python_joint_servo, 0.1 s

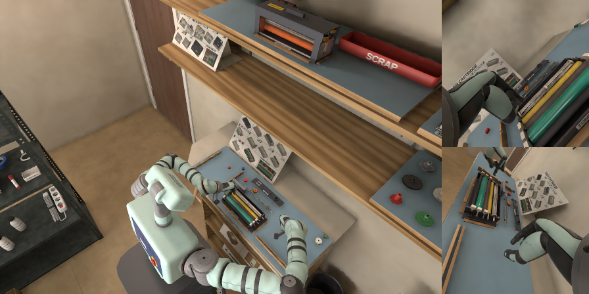R joints 95 85 -99 108 126 -39 -16, 494 -253 152, 1 -1 -100, 58 82 0, 7, tips 13 26 104, 13 54 106, 5 36 62. L joints 55 47 -62 130 40 -97 111, 461 64 112, 31 -15 -94, -93 15 -33, 0, tips 18 -37 68, 15 -38 104, 5 -36 63. Torso joints 247. Base. Camera -92 -564 1418, 40 53 -74, 78 -63 -3
right.servo_j([1.662, 1.475, -1.734, 1.882, 2.192, -0.683, -0.281])
right.gripper.move(0.007)
right.move_thumb(0.013, 0.026, 0.104)
right.move_index(0.013, 0.054, 0.106)
right.move_middle(0.005, 0.036, 0.062)
left.servo_j([0.963, 0.814, -1.086, 2.277, 0.689, -1.699, 1.931])
left.gripper.move(0.000)
left.move_thumb(0.018, -0.037, 0.068)
left.move_index(0.015, -0.038, 0.104)
left.move_middle(0.005, -0.036, 0.063)
torso.move(0.247)
base.move(0.000, 0.000, 0.000)

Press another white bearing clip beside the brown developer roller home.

right.servo_j([1.659, 1.472, -1.733, 1.879, 2.193, -0.682, -0.284])
right.move_thumb(0.013, 0.025, 0.104)
right.move_middle(0.006, 0.037, 0.062)
left.servo_j([1.019, 0.619, -1.106, 2.180, 0.721, -1.839, 1.980])
left.move_index(0.015, -0.040, 0.104)
